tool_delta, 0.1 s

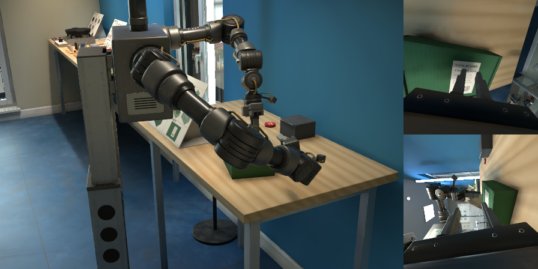R 252 579 1466, -18 1 98, 17 99 2, 48. L 188 615 1666, 5 94 -33, 13 -34 -93, 22. Base. Camera 739, -1 34 94, 100 3 0

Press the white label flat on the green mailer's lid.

R499499500500500500532 L491484452507500500533 B500500500
